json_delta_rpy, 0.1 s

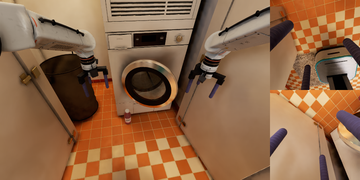R 573 -435 642, 0 0 -100, 0 100 0, 116. L 681 122 642, 0 0 -100, 0 -100 0, 116. Camera 138 -15 1059, 75 -12 -65, -16 -99 0

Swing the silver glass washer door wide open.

{"left": {"position": {"x": 1.0, "y": 0.6, "z": -3.6}}}
